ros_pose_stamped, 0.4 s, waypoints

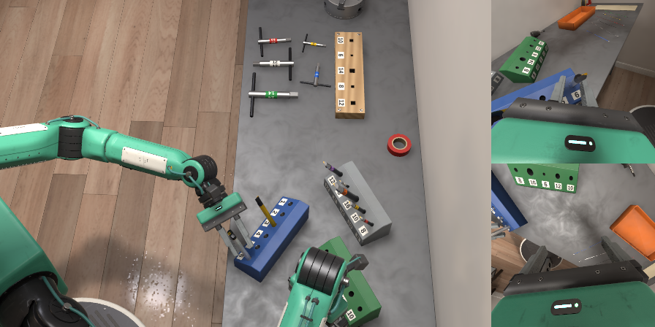R 491 -515 237, 0 0 -100, 0 -100 0, 110. L 520 -246 86, -15 -90 -41, -92 28 -27, 30. Camera 103 -824 1573, 33 42 -84, 75 -66 -4
right_pose: {position: {x: 0.4907, y: -0.5148, z: 0.2375}, orientation: {x: -1.000, y: 0.000, z: 0.001, w: 0.001}}
right_gripper: {position: 0.1100}
left_pose: {position: {x: 0.5203, y: -0.2460, z: 0.0863}, orientation: {x: 0.438, y: -0.718, z: 0.408, w: 0.356}}
left_gripper: {position: 0.0300}

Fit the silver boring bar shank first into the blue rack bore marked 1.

right_pose: {position: {x: 0.4907, y: -0.5145, z: 0.2376}, orientation: {x: -1.000, y: 0.000, z: 0.001, w: 0.000}}
left_pose: {position: {x: 0.5179, y: -0.2578, z: 0.0834}, orientation: {x: 0.439, y: -0.718, z: 0.408, w: 0.355}}
